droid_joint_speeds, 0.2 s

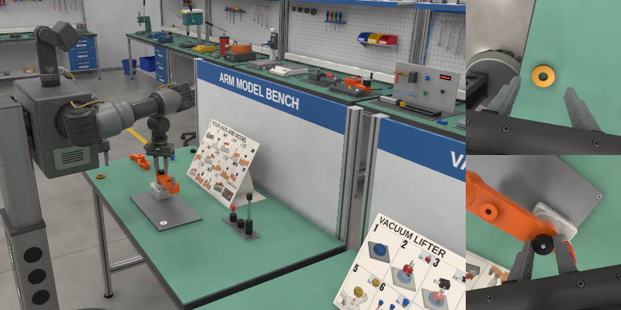R joints 95 -6 -110 92 -69 5 146, 455 29 135, 0 0 -100, -68 73 0, 29. L joints 88 70 -123 131 -63 -22 55, 305 415 65, 0 0 -100, 100 0 0, 66. Torso joints 790. Base. Camera -312 -1655 907, 52 77 -36, 83 -56 0

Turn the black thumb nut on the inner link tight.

[0.00, 0.00, 0.00, 0.00, -0.01, -0.01, 0.03, 1.00, 0.00, 0.00, 0.00, 0.00, 0.00, 0.00, 0.00, 0.40, 0.000, 0.000, 0.000, 0.00]
